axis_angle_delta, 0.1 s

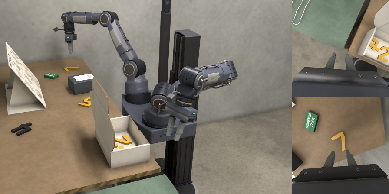R 349 -648 135, 0 0 -100, -31 -95 0, 35. L 205 603 181, 32 12 -94, 34 -94 0, 30. Base. Camera 708 1549 844, -34 -83 -43, -93 37 2

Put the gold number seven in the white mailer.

right position: 0.3 -1.8 -0.7; rotation: -0.49 -0.22 -0.84 0.8
left position: 0.0 0.0 0.0; rotation: 0.75 0.56 0.35 0.1
base: 0.0 0.0 0.0
